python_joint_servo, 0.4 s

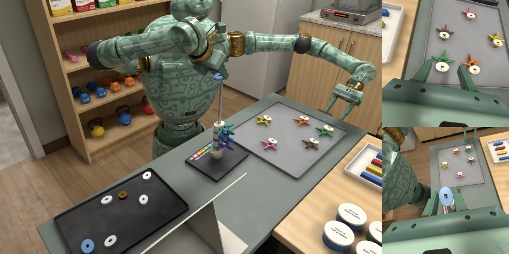R joints 135 31 -93 80 -61 100 -89, 509 -49 1122, -26 64 -73, 92 39 1, 33. L joints 112 71 -111 54 -68 102 -134, 544 502 842, 14 -66 -74, -98 -21 0, 61. Torso joints 174. Base. Camera 1227 -463 1503, -75 32 -58, 40 91 -1
right.servo_j([2.364, 0.548, -1.617, 1.403, -1.067, 1.738, -1.552])
right.gripper.move(0.033)
left.servo_j([1.949, 1.232, -1.936, 0.951, -1.189, 1.782, -2.344])
left.gripper.move(0.061)
torso.move(0.174)
base.move(0.000, 0.000, 0.000)

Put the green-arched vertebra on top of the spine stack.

right.servo_j([2.362, 0.547, -1.636, 1.442, -1.037, 1.675, -1.521])
right.gripper.move(0.023)
left.servo_j([1.949, 1.231, -1.936, 0.949, -1.189, 1.782, -2.346])
left.gripper.move(0.062)
